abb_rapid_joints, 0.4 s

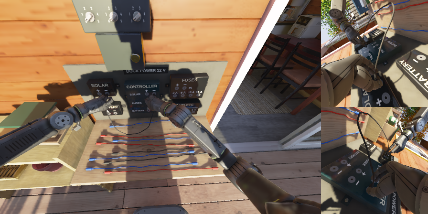R joints 30 20 -41 109 18 -40 -63, 588 2 243, 97 1 -26, -1 100 0, 23, tips 13 22 105, 17 57 106, 4 58 103, -8 33 55, -18 33 50. L joints 43 70 -57 109 99 -6 -109, 587 248 255, 97 -1 -26, 1 100 0, 24, tips 13 -22 105, 18 -56 105, 3 -60 105, -8 -34 54, -19 -34 48. Torso joints 687. Base. Camera 134 -3 654, 70 -4 -71, -6 -100 0
T_ROB_R: MoveAbsJ [29.7,19.9,-41.3,109.3,18.1,-39.6,-63.1], vmax, fine, tool0;
T_ROB_R: g_MoveTo 22.7;
T_ROB_R: Set_thumb [13.1,22.0,104.8];
T_ROB_R: Set_index [17.3,56.7,105.6];
T_ROB_R: Set_middle [3.6,57.7,103.3];
T_ROB_R: Set_ring [-8.4,33.4,55.2];
T_ROB_R: Set_little [-17.6,33.1,50.1];
T_ROB_L: MoveAbsJ [42.5,69.9,-56.9,109.0,98.8,-5.8,-108.6], vmax, fine, tool0;
T_ROB_L: g_MoveTo 23.7;
T_ROB_L: Set_thumb [12.6,-21.9,104.6];
T_ROB_L: Set_index [17.9,-56.5,105.3];
T_ROB_L: Set_middle [3.5,-59.8,104.8];
T_ROB_L: Set_ring [-8.3,-33.9,54.5];
T_ROB_L: Set_little [-18.7,-33.9,47.6];
Set_torso [686.8];
Set_base [0.0,0.0,0.0];

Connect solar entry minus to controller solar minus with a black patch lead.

T_ROB_R: MoveAbsJ [28.8,19.4,-41.0,109.3,16.2,-38.9,-63.0], vmax, fine, tool0;
T_ROB_R: g_MoveTo 23.8;
T_ROB_R: Set_thumb [13.2,22.1,104.5];
T_ROB_R: Set_middle [3.7,59.7,104.7];
T_ROB_R: Set_ring [-8.5,33.5,54.6];
T_ROB_R: Set_little [-17.7,33.2,49.8];
T_ROB_L: MoveAbsJ [41.4,69.8,-56.2,109.1,99.3,-4.7,-110.0], vmax, fine, tool0;
T_ROB_L: g_MoveTo 21.0;
T_ROB_L: Set_thumb [13.1,-24.9,104.6];
T_ROB_L: Set_index [17.9,-53.5,105.3];
T_ROB_L: Set_middle [3.5,-56.9,104.8];
T_ROB_L: Set_ring [-8.4,-33.4,54.4];
T_ROB_L: Set_little [-18.6,-33.9,47.5];
Set_base [-0.1,0.0,0.0];
